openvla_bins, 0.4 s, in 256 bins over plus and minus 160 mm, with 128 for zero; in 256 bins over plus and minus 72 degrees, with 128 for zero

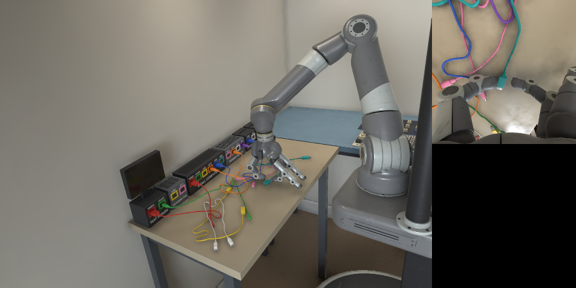R 206 140 1226, 14 91 39, 87 7 -49, 26, tips 0 -25 158, 30 125 157, 0 24 160, -30 125 157. Base. Camera 653, -13 -91 -40

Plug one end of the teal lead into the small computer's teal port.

129 135 132 128 128 128 45 128 128 128 128 128 128 128 128 128 128 128 128 128 128 128
